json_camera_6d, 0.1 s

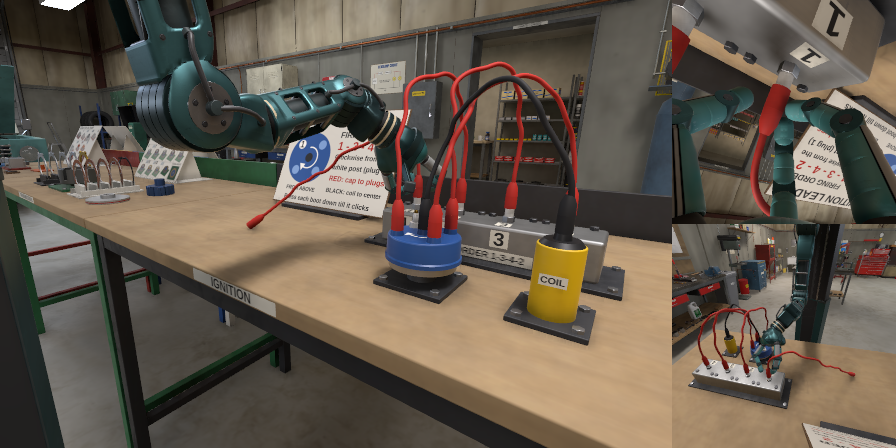R 157 -82 741, 37 46 81, -85 -17 49, 24, tips 0 -39 149, 9 5 152, -10 6 152. Base. Camera 234, 0 -97 -25
{"arm": {"position": [0.157, -0.082, 0.741], "rotation": [-0.362, 0.872, -0.329, -0.854, -0.169, 0.492], "gripper": 0.024, "thumb": [0.000, -0.039, 0.149], "index": [0.009, 0.005, 0.152], "middle": [-0.010, 0.006, 0.152]}, "base": [0.000, 0.000, 0.000]}

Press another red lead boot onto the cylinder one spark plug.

{"arm": {"position": [0.157, -0.083, 0.741], "rotation": [-0.362, 0.872, -0.329, -0.854, -0.169, 0.492], "gripper": 0.026, "thumb": [0.000, -0.037, 0.151], "index": [0.011, 0.006, 0.152], "middle": [-0.012, 0.007, 0.153]}, "base": [0.000, 0.000, 0.000]}
